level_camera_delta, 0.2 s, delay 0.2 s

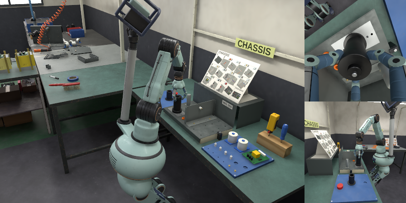R 191 816 1674, 0 100 -1, 55 1 83, 50, tips 0 -34 145, 27 17 145, -28 18 145. Base. Camera 961, 0 45 89, 100 0 0

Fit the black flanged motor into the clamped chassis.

R500503500500500500499t500498500i502501500m498501500 B500500500
